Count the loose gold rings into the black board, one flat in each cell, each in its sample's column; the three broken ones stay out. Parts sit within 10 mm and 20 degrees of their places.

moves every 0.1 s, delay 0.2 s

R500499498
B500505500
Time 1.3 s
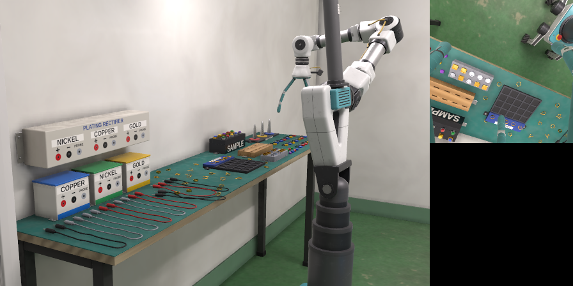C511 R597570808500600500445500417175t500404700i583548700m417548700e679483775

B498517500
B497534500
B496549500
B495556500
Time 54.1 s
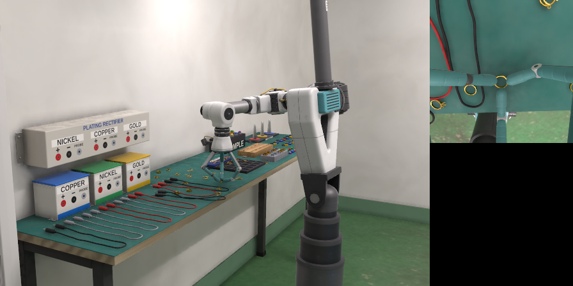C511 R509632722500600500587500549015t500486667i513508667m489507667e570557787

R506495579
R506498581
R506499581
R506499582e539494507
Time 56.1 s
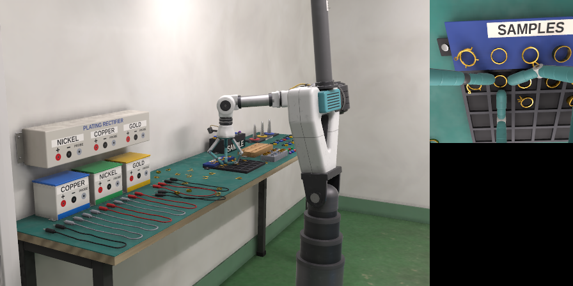C511 R514634794500600500587500549021t500483666i514509667m486509667e602553795

hold
Ri503498501
R499499499
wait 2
R497492498500499500500i503497501
R493485496500496500500
R478482488499489500500
R463484480498481500500t500497500i502500500m497501500
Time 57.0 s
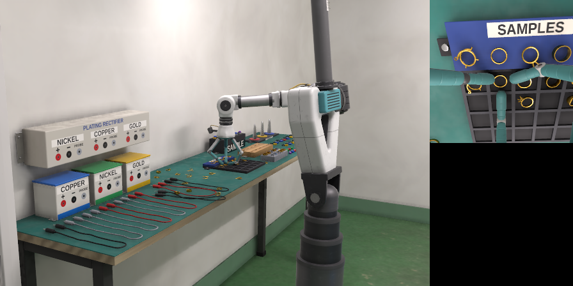C511 R514634794500600500588500548024t500482666i517510667m484509667e602553795

R448489472496471501500i500502500
R439493468496464502500t500497501i499503500m498501500
R438496467496460502500m499501500
R440498468496461503500
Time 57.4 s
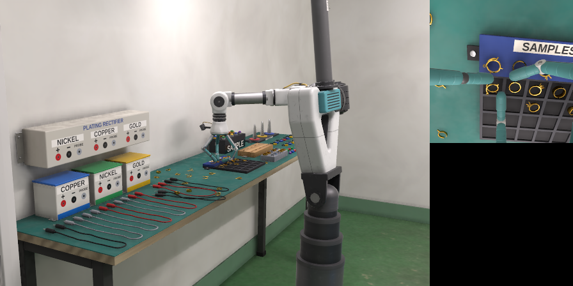C511 R504630790500600498578501562029t500480667i520509668m482510667e593552794

R447499472497467503500
R455500476497475503500
R466501481498483502500
R476501486499490502500
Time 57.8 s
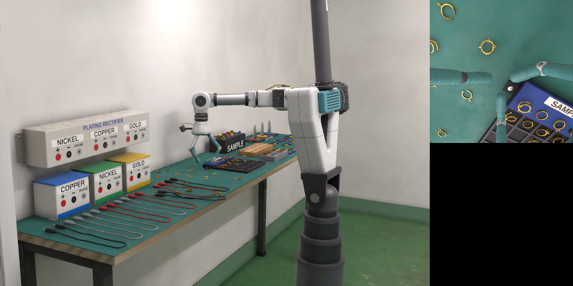C511 R485629780500600493546507589030t500479667i519511668m481511667e574554789

R486501491500494501500
hold
hold
hold
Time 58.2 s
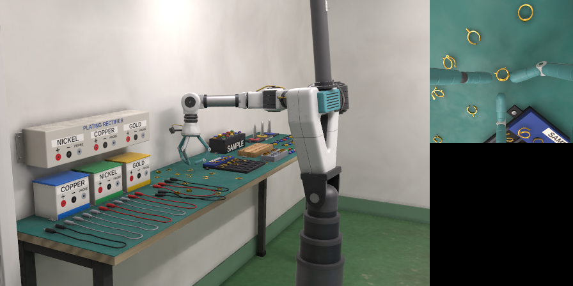C511 R475630775499600491531509595030t500479667i519511668m481511667e565555785

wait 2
R501504499
R501510499
R501515499
R500516499500501500500
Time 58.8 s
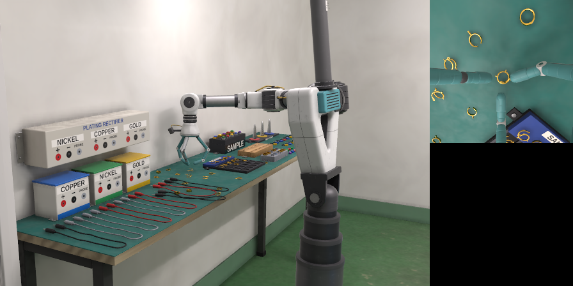C511 R475630774499600491530509595030t500479667i519511668m481511667e565555784

R500513499
R500509499
R501506499
hold
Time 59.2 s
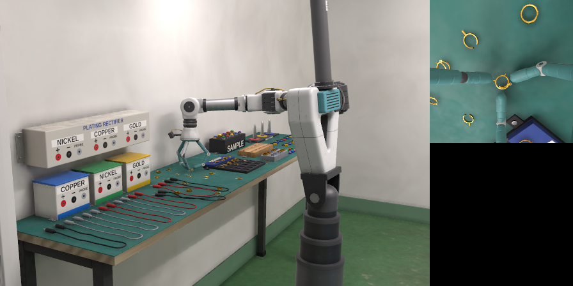C511 R475635774499600491531509595030t500479667i519511668m481511667e565557784

R501502499
R500500499
Rt500503500i497499500m502499500
Rt500505500i495498500m504498500
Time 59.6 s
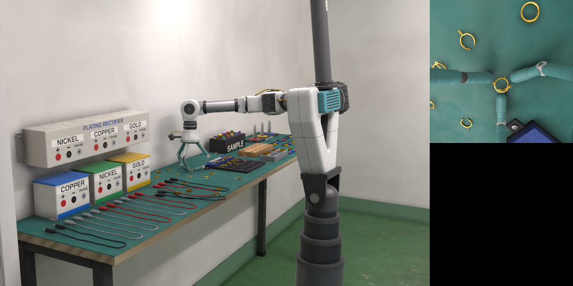C511 R475637774499600491531509595030t500479667i519511668m481511667e565558784

Rt500505500m504498500
Rt500505500i496497500m504498500
Rt500504500i497498500m504498500
Rt500501499i499499499m502499499
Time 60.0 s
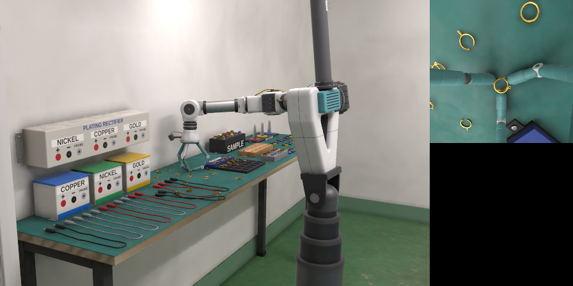C511 R475637774499600491531509595020t500484667i514508667m485509667e565558784

Rt500502498i497499498m504497498
hold
Rt500503499i497498499
Rt500502500i497499499
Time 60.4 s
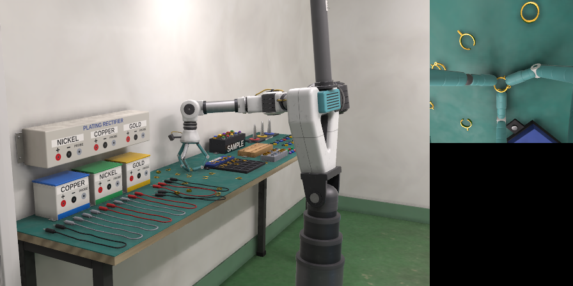C511 R475637774499600491531509595016t500487666i512507666m487508667e565558784

Rt500501500i498499500m503499499
hold
hold
R501492499
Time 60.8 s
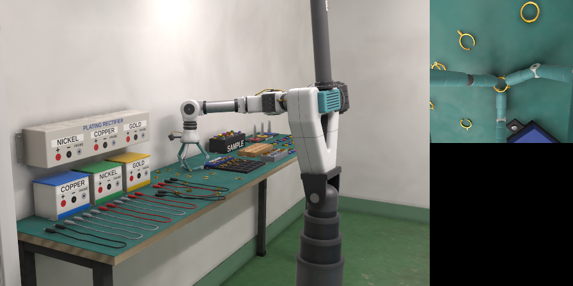C511 R475637774499600491531509595015t500488666i512506667m487508667e565558784

R505485499
R518478501501497500500
R535475504501494500500
R556479508500490500500
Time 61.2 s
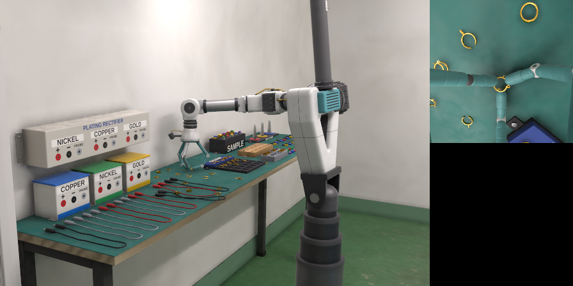C511 R475635775499600491531509595015t500488666i512506667m487508667e565557784

R571486510500486500500e566491524
R579494511499484500500
R578499510499484500500
R568504509499487499500i497500499m503498499
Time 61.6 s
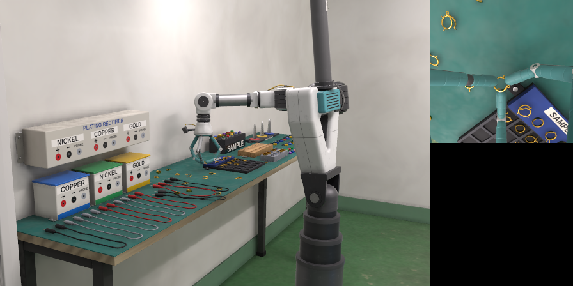C511 R492629777499600492520508598015t500488666i512506667m487508667e579554790

R555509507500490499500m503498498
R536512504500494499500i498500499
R519513502m502499499
R508509500i499500500m501500500
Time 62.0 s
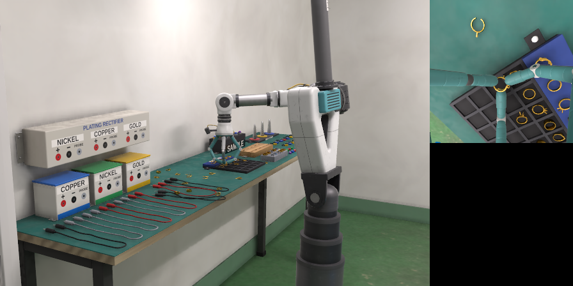C511 R514631781500600491506509599015t500487666i512506667m487508667e600553795

R502505499t500499500i501500500m499500500
Rt500498500i501501500m499501500
Rt500497500i502501500m498501500
Rt500496500i504502500m497502500
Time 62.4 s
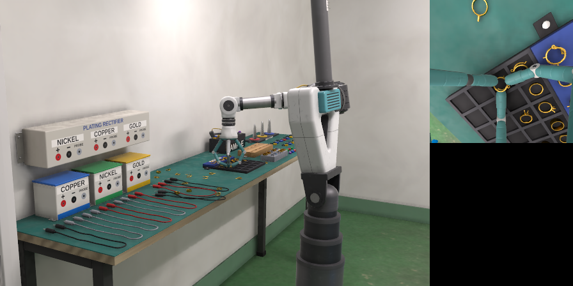C511 R517634781501600491504509600016t500487666i512506667m486508667e605554795

Rt500493501i507504500m495503500
Rt500494501
Rt500496501
hold
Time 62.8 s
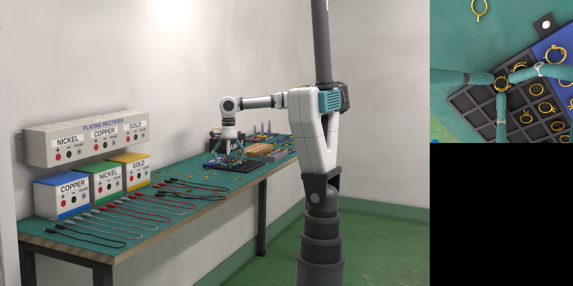C511 R517634781501600491504509600027t500480667i518509667m482510667e605554795

Rt500499500
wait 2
R500491495
R499485489500501500500
R496482471501505500500
R493485452502509499500t500503500i498499500m502499500
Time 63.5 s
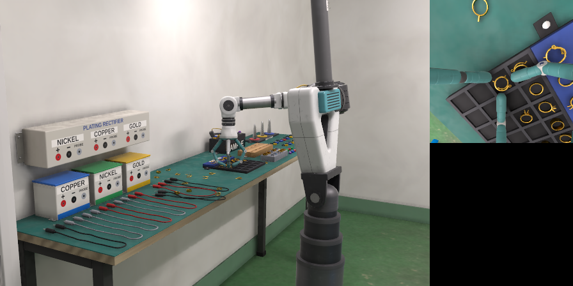C511 R517633781501600491504509600032t500478667i520511667m481511667e605554795

R491490434502514499500t500501499m502499499
R489494423503519499500t500503498i496498498m504498498e468500497
R489497418503522499500t500500501i500501500m500500501
R489498416503524499500t500502500i498499500m502499500
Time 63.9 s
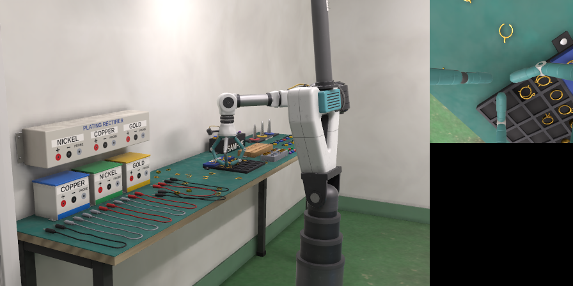C511 R515629766501600493514507599028t500479667i518510667m482510667e601553795

R489499416503525499500t500500501i499500501m500500501
R489499417503525500500t500501499i498499500m502499499
R489499419503524500500t500503499i497498499m504498499
R490499423502521500500t500501501i500500501m500500501e443505477
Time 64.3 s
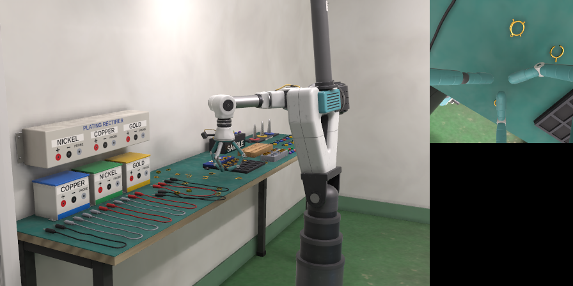C511 R511629740501600497539503592025t500481667i516509667m484509667e586554793

R492500432502517500500e448504477
R493501443501513500500m498501501
R495502456501509500500
R496502468
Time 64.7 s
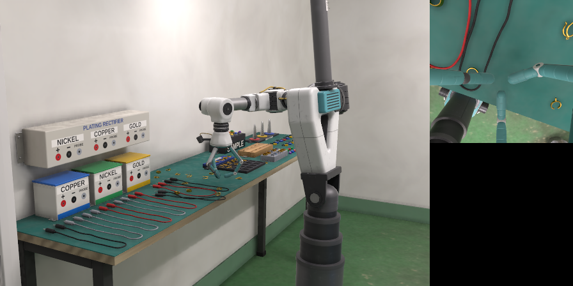C511 R508629719500600499557500582023t500482667i515509667m485509668e567556786

R498501481500503500500
hold
hold
hold
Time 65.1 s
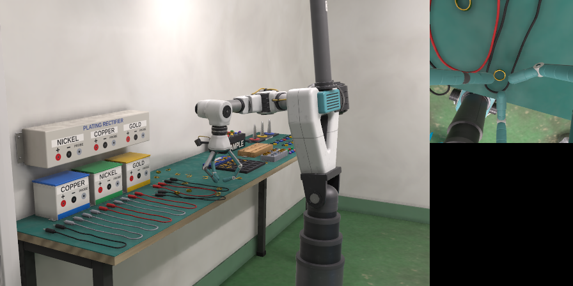C511 R506630707500600500564500577024t500482668i516509668m484509668e557557780

hold
R500505499
R501511499
R501516499
R500516499
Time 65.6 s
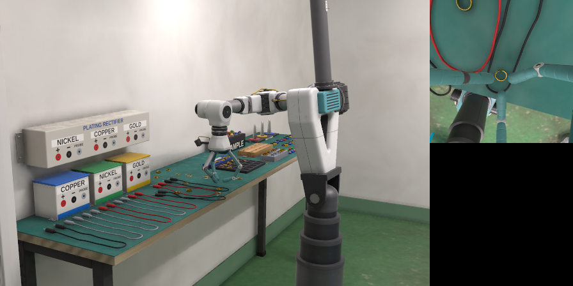C511 R506630707500600500564500577024t500482668i516509668m484509668e557557780

R500513499
R500510499
R500507499
R500504499
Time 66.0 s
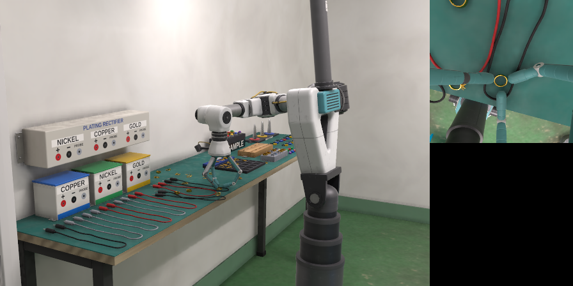C511 R506635707500600500564500577024t500482668i516509668m484509668e557560779

R500502499
hold
Rt500505500i496498501m504497500
hold
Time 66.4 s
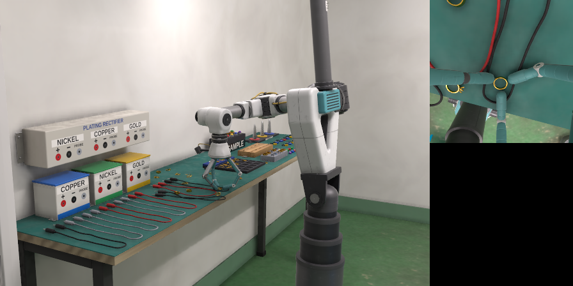C511 R506637707500600500564500577024t500482668i515509667m484509668e557561779

Rt500505500m504497500
Rt500502499i498499500m503499499
Rt500504497i496497498m505497497
Rt500504498
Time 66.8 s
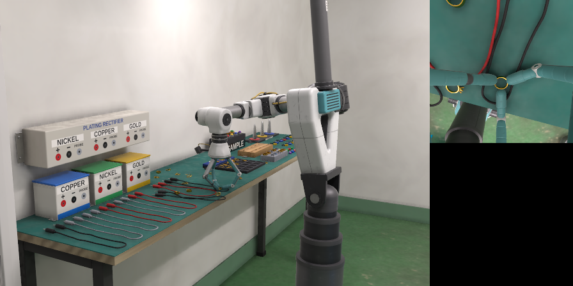C511 R506637707500600500564500577016t500486668i513508667m487507668e557561779

hold
hold
R501494499
R502487502
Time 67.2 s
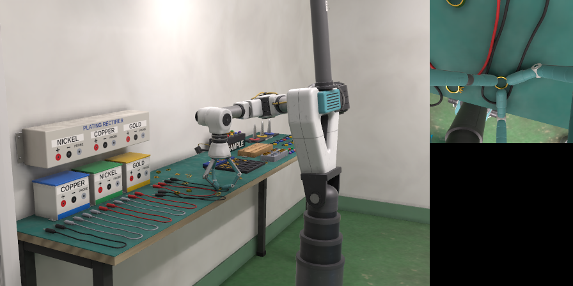C511 R506637707500600500564500577015t500487667i513508667m488507667e557561779

R504479515
R506476532t500502499i497498499m503498499
R510480553500501500500
R513486569500502500500
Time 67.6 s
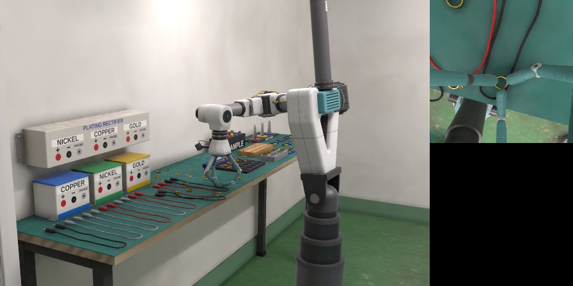C511 R507633710500600500564500577015t500487667i513507667m488507667e558560780

R516492580500503500500
R517496584500504500500e571490525
R517498585500504500500e568490520
R517499586501504500500
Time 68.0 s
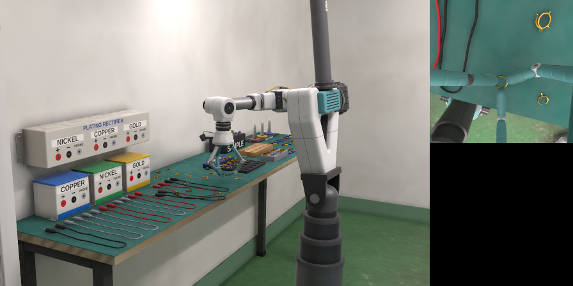C511 R511629731500600500566500575015t500487667i513507668m488507668e574556789

R517499586501503500500
R516499585501503500500
R516500582501503500500
R515502576501503500500
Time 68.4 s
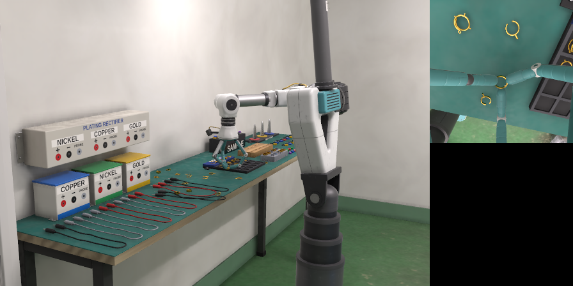C511 R516629759500600499569500573015t500487667i513507668m488507668e595553795

R513506565
R510509552
R507512533501501500500
R504512518i497499499m502498499
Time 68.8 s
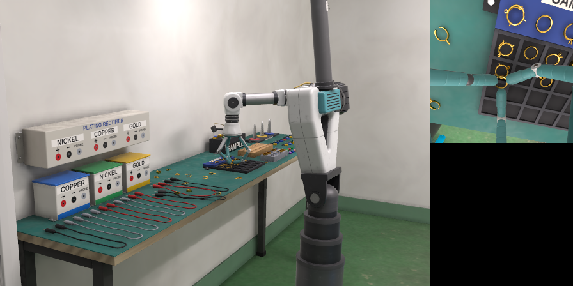C511 R520630783500600499571500571015t500487667i513507668m488507668e608552796

R501509506t500501500i499500500m501499500
Rt500499500i501500500m499500500
Rt500498500i502501500m499501500
Rt500497500m498501500
